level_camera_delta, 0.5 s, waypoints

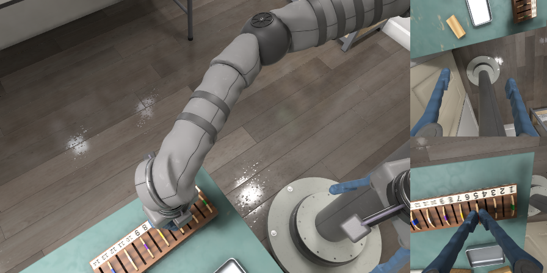R -47 712 179, 0 100 0, 79 -1 62, 2. L 259 501 115, 0 100 0, -22 0 97, 124. Camera 774, 2 87 49, 100 -3 0

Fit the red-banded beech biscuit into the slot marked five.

R500506501499499500498 L500500500500500500500
